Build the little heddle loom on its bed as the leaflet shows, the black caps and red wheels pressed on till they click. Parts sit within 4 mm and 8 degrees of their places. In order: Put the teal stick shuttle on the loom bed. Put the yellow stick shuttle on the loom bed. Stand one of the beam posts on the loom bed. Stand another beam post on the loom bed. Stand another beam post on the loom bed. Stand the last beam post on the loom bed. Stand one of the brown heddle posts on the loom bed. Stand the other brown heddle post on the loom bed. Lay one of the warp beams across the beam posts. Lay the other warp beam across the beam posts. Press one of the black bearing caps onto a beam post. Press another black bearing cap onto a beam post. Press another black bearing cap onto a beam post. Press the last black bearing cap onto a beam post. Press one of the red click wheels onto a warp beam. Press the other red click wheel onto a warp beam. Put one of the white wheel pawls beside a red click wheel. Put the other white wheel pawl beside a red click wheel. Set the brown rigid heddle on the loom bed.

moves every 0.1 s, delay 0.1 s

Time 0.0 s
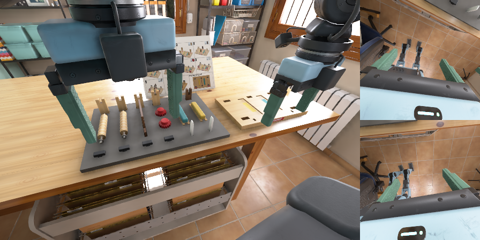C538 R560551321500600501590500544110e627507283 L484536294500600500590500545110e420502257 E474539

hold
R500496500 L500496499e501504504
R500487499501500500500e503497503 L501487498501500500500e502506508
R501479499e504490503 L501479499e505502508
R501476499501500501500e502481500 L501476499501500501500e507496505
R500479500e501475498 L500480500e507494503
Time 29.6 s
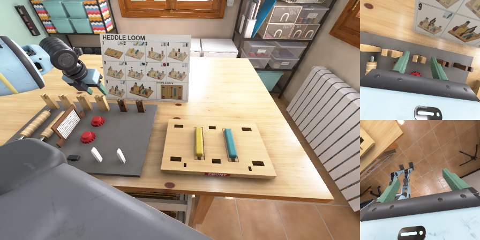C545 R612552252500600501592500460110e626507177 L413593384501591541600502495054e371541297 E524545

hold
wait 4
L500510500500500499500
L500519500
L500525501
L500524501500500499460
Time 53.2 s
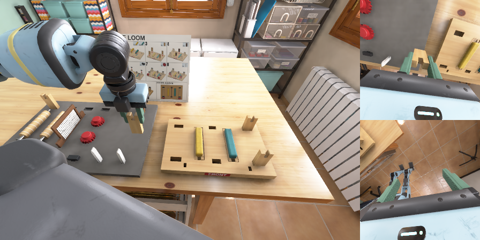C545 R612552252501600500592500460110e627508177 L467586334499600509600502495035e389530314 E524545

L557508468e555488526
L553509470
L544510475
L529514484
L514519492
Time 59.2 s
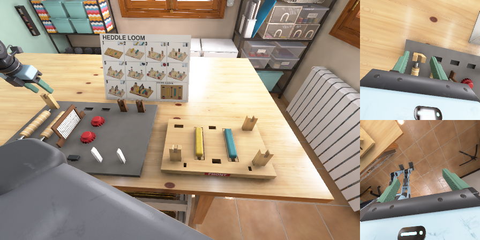C545 R612552252500600501592500460110e627508177 L354593387501594533600500494055e369543294 E524545

hold
L500509500
L500518500
L500524500
L500524501500499500460
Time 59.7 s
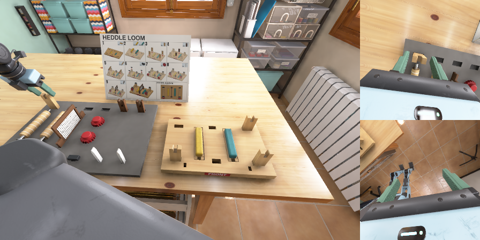C545 R612552252500600501592500460110e627508177 L354598387501594533600501494055e369543294 E524545

L500516500500499500460
L500506500500500500460
L500500500500500500464
L500498500
L501485500
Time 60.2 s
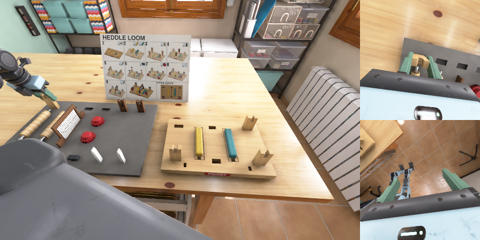C545 R612552252500600501592500460110e627508177 L354604387501594533600501495036e369544294 E524545

L502469499
L508452498
L517443495
L534450492
L549465489500500500500
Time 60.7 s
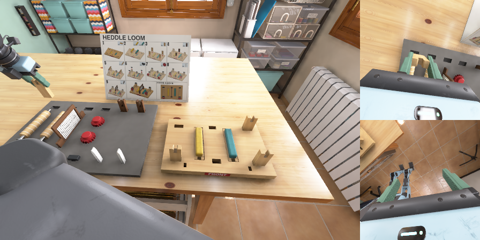C545 R612552252500600501592500460110e627508177 L359582386501594533600501495035e368542293 E524545

L561483487
L566498486
L568506486
L568508486
L568509485
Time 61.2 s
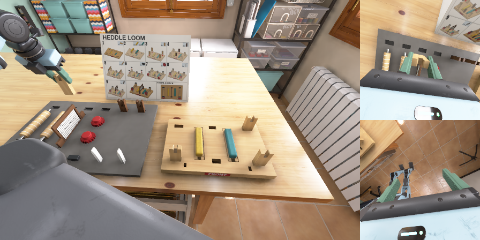C545 R612552252500600500592500460110e627508177 L392577379500594534600502495035e366542290 E524545

L568510485e508495514
Re499498500 L568510486e512490518
L568509486e516488523
L566509485e520488526
L568508485e525487529
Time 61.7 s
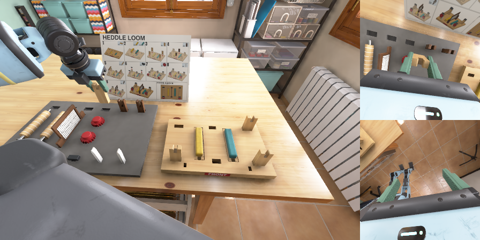C545 R612552252500600500592500460110e626507177 L428582372500594533600501495035e372539298 E524545

L567508486e529486530
L566509486e535488532
L567508485500501500500e540487532
L567509485e546489532
L568508485e551490530
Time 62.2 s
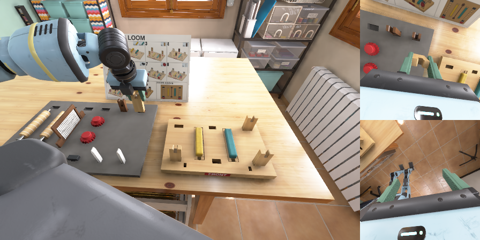C545 R612552252500600500592500460110e626507176 L464586364500594534600502495035e390531315 E524545

L566508486e553491526
L560507487
L552509488
L535515492
L517519497
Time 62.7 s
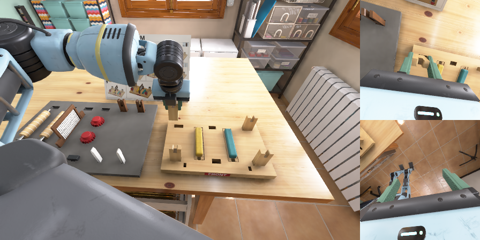C545 R612552252500600500592500460110e626507177 L495591357500594534600502495035e417528328 E524545

L506514499
L501506500
hold
hold
hold
hold
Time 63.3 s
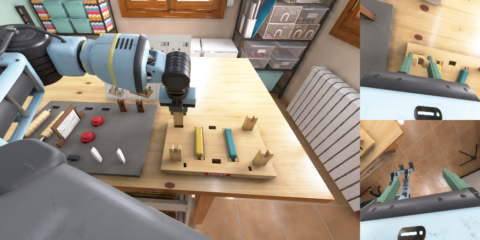C545 R612552252500600501592500460110e626507176 L498596357501594534600501495035e422531330 E524545

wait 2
L500504500500500499500
L500509500
L500516500e501505501
L500520500e501505501
L500514500
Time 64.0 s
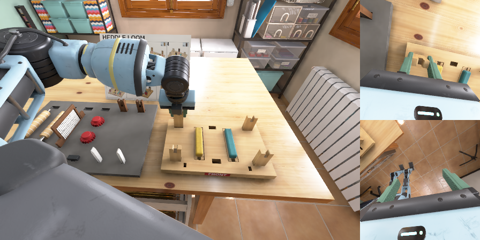C545 R612552252500600501592500460110e626507176 L498600357501594534600500495035e422532330 E524545

L500505500
hold
hold
L500501500500500500519
hold
hold
